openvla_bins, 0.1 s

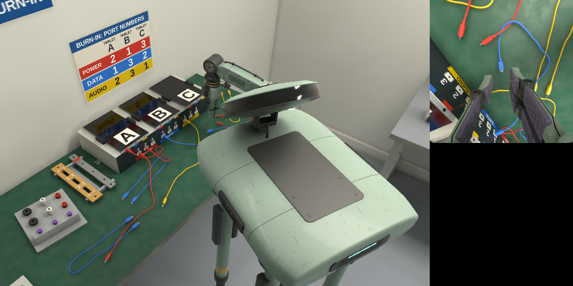R -15 -147 1649, -4 75 66, 40 62 -67, 27. Base. Camera 1125, 1 -74 -67

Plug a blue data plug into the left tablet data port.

128 136 136 128 122 123 57 128 128 128
